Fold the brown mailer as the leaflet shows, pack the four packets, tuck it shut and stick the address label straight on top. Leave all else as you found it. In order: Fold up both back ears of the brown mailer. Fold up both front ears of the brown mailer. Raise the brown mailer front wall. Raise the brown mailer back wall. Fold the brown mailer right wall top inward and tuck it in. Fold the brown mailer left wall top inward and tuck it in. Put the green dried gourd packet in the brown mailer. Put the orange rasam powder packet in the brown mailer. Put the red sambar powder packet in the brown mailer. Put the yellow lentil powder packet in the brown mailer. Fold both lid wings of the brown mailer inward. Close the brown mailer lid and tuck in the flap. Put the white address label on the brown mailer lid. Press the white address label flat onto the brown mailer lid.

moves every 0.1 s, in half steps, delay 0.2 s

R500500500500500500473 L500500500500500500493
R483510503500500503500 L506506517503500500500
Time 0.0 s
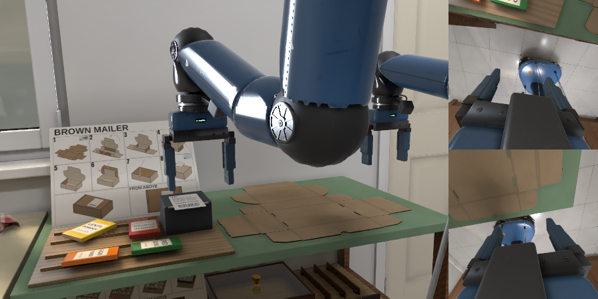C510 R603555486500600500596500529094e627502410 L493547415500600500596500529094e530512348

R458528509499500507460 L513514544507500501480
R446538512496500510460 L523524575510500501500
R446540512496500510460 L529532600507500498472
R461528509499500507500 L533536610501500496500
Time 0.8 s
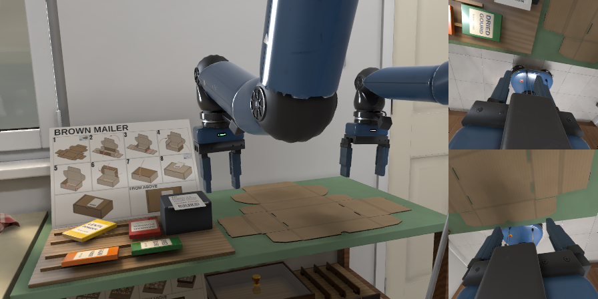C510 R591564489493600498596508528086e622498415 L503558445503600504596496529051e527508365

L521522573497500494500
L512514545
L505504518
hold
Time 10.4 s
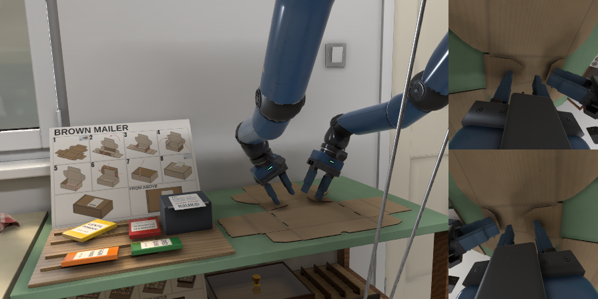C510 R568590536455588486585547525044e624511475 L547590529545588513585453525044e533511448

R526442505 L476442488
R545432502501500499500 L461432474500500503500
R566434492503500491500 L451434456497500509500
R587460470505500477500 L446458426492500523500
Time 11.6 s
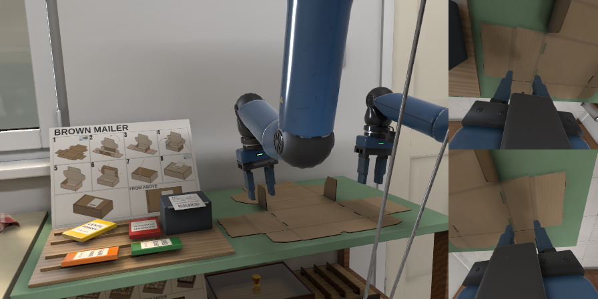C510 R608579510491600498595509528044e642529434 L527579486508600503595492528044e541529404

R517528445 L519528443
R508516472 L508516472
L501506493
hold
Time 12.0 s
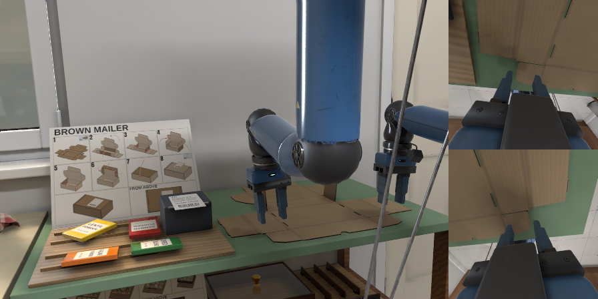C510 R613586494493600498596508528044e647529421 L532586470508600503596492528044e544529390

hold
R496520499 L501520501
R493538499 L504538501
R494540500 L504540501
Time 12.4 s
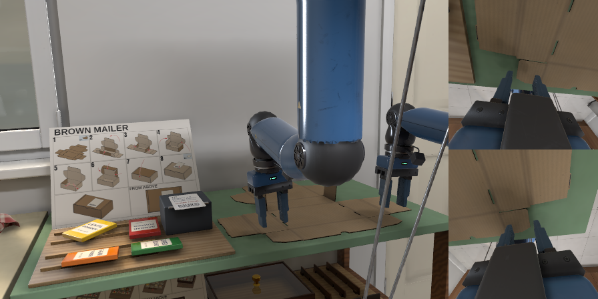C510 R613587494493600498596508528044e647529421 L531587470508600502596492528044e544529390

R494534500 L503534503
R491520497 L510520504
R486506495 L516506504
R486500495 L516500504500500500500
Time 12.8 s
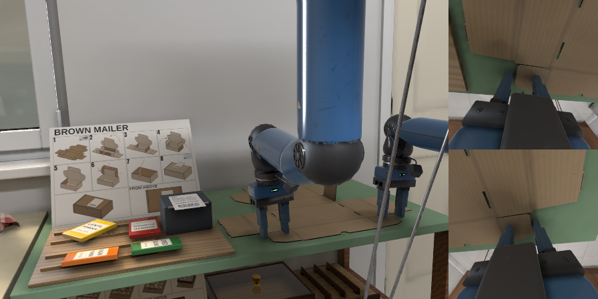C510 R612595494493600498596508528044e647530422 L532595470508600502596492528044e543529391

R489500495 L511500503
R490496496 L509496503
R491490497 L509490503
R489482497 L509482503
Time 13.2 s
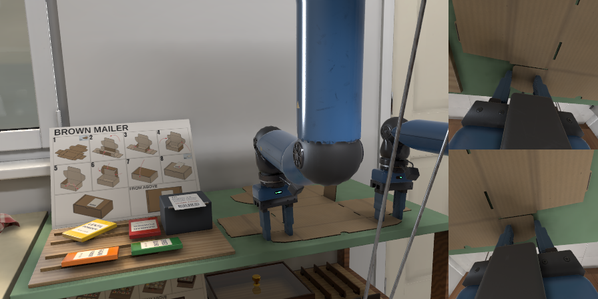C510 R610596493494600498596506528047e647530422 L534596471506600502596494529047e543530391

R489476497 L511476503
R486470495499498507507 L516470504503500494500
R481466493497498511500 L520468505504500490500
R474464492495500514500 L524464507505500486500
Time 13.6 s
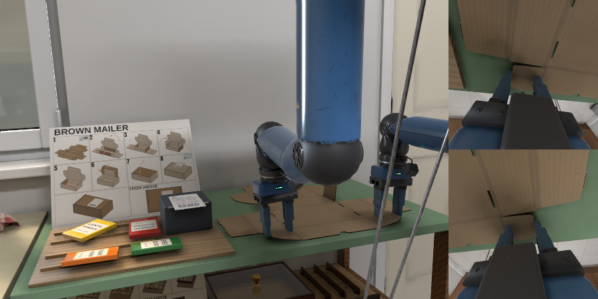C510 R610592493495600498596506528046e647529422 L534592471506600502596494529047e543529391

R470462491495500517500 L530462509505500483507
R462464488493498521500 L538464512507500479500
R456470485492498526500 L544470515507500476500
R452476484491500527500 L548478516508500472500
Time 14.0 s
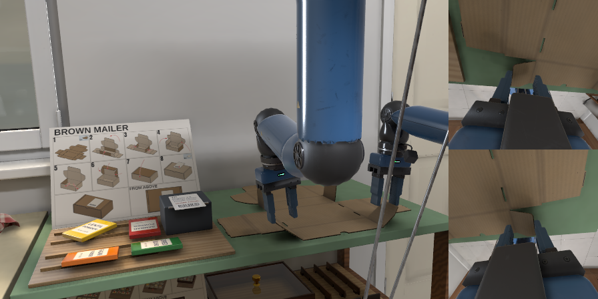C510 R605583492486599496595514528046e647529422 L539583472514599505595486529046e543529391

R447486483489500528500 L551484516508500469500
R445496483488500530514 L553496517509500470500
R446508484489500528500 L555508517508500472500
R449522484493500521500 L553522517507500479500
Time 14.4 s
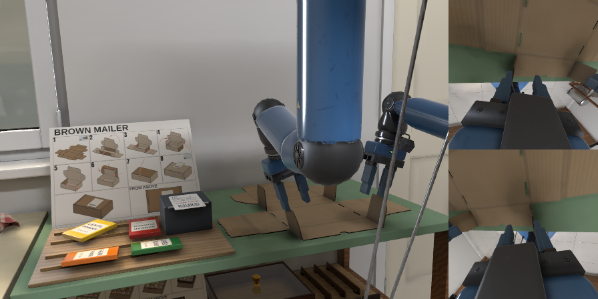C510 R597577489471595492591531527044e647529423 L547577475530595509591469527044e543529391

R456534485495500514500 L544534515505500486500
R463538489 L536538512503500491500
R476540493 L524540507
R489536495 L513536504
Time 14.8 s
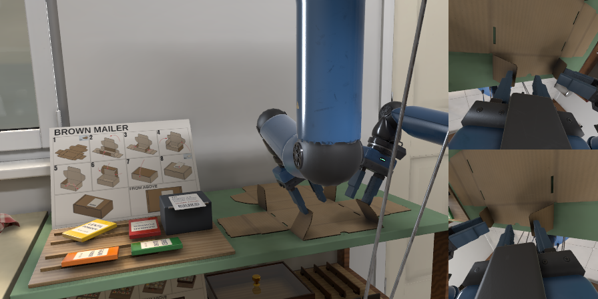C510 R585582486456589486585546525044e647530423 L559582478544589513585454526044e543530391

R497530497501500501492 L504532501
R500524500 L500524500
R501514501 L497512500501500501500
R501494501 L494492500506496506500
